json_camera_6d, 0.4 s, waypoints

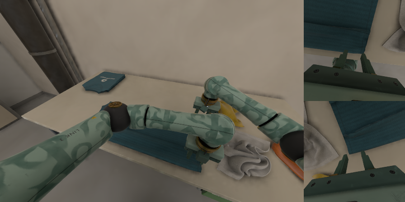R 270 94 567, -1 77 64, -91 -27 30, 40. L 176 233 411, 0 77 64, 91 26 -31, 40. Base. Head 7 40. Camera 1340, 0 -77 -64
{"right": {"position": [0.270, 0.094, 0.567], "rotation": [-0.405, 0.582, -0.705, -0.914, -0.267, 0.305], "gripper": 0.040}, "left": {"position": [0.176, 0.233, 0.411], "rotation": [0.404, -0.587, 0.702, 0.915, 0.263, -0.307], "gripper": 0.040}, "base": [0.000, 0.000, 0.000], "head": [0.122, 0.699]}

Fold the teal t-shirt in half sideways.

{"right": {"position": [0.269, 0.093, 0.567], "rotation": [-0.405, 0.583, -0.705, -0.914, -0.267, 0.305], "gripper": 0.040}, "left": {"position": [0.175, 0.233, 0.411], "rotation": [0.404, -0.587, 0.702, 0.915, 0.262, -0.307], "gripper": 0.040}, "base": [-0.010, -0.051, 0.058], "head": [0.125, 0.699]}
